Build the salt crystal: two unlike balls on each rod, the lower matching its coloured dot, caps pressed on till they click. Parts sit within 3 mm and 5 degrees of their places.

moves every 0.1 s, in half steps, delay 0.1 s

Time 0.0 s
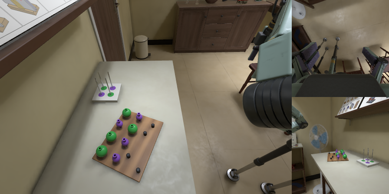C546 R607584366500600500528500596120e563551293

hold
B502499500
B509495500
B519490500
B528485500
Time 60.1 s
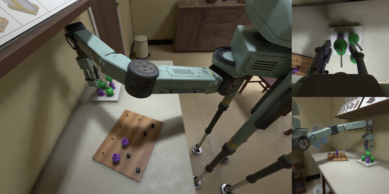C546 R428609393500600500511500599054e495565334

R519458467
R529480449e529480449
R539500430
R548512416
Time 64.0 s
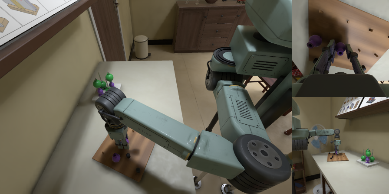C546 R473634316500600500511500599030e554580275

hold
R500494500500500500495
R500482500
R497462504
R496442509
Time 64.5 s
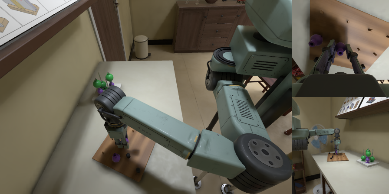C546 R473630316500600500511500599029e554578276

R487438526
R475448550e457460522
R465460572
R458464587
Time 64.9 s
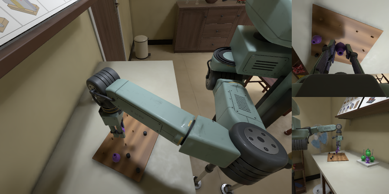C546 R468619325500600500511500599029e546570280

R454466595
R454466595500500500500
R454466595
R454464595
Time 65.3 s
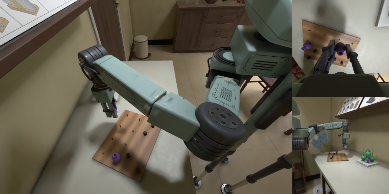C546 R459611346501600500511500599029e529565291

R454464595
R454464595
R454466597
R454466593
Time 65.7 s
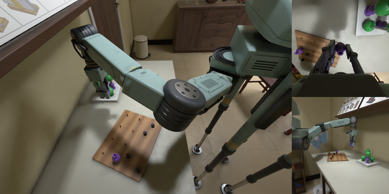C546 R449604366501600500511500599029e514560306

R454468597
R454476597
R451484600
R451494598
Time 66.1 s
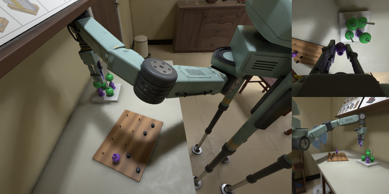C546 R439598387501600500511500599029e502558325

R454500595
R458504585
R466504567
R477504542
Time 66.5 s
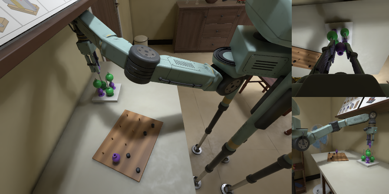C546 R431598405501600500511500599029e494559345

R487502522
hold
hold
hold
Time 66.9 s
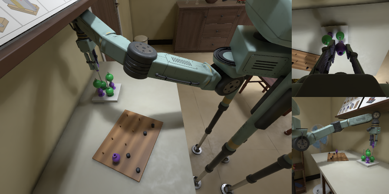C546 R429599408500600500511500599029e494560349

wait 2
R498506500
R498514498
R498520498
R500522498
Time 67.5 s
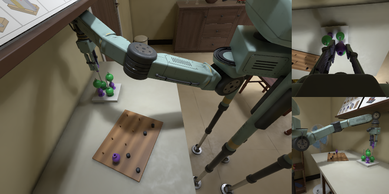C546 R429601408500600500511500599029e493561348

R500534500
R500548500
R500560500
R498558500
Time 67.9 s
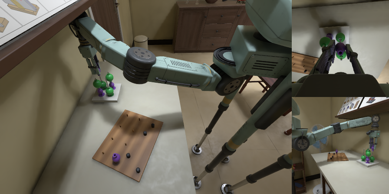C546 R429609408500600500511500599029e493565345

R498548500
R498530500
R498516500
hold
